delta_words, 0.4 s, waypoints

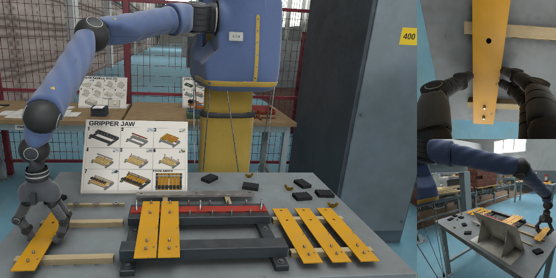R -458 572 825, 0 100 0, 99 0 10, 52, tips 0 -38 176, 15 37 178, -15 37 178. Base. Camera 607, 1 30 95, 100 -5 0

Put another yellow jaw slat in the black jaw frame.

R right 16 up 42 away 2 tipleft 1 close 15t500520494i500485496m500485496 B500500500
